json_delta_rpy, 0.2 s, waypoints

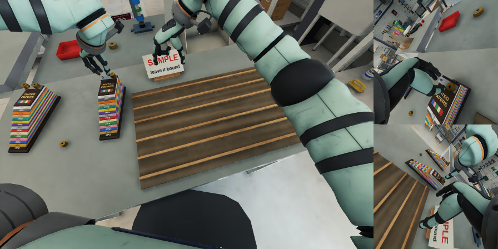R 545 133 152, 0 0 -100, -16 99 0, 50, tips 13 -3 104, 12 82 105, 5 36 62. L 527 380 105, 0 0 -100, -14 -99 0, 22, tips 13 -22 104, 20 -57 105, 6 -57 105. Base. Head 9 49. Camera 178 14 424, 48 10 -87, 15 -99 -3

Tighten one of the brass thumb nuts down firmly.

{"right": {"position": {"x": 0.2, "y": 0.0, "z": -0.2}, "thumb": {"thumb_x": -0.8, "thumb_y": 0.7, "thumb_z": 0.0}, "index": {"index_x": 0.1, "index_y": -0.4, "index_z": 0.0}, "middle": {"middle_x": 0.0, "middle_y": 0.6, "middle_z": -0.6}}, "left": {"position": {"x": 0.4, "y": -0.2, "z": 0.0}, "rotation": {"roll": -0.1, "pitch": 0.1, "yaw": 4.0}, "thumb": {"thumb_x": 0.1, "thumb_y": 0.3, "thumb_z": 0.0}, "index": {"index_x": 0.0, "index_y": -0.1, "index_z": 0.0}, "middle": {"middle_x": 0.0, "middle_y": -0.1, "middle_z": 0.0}}}
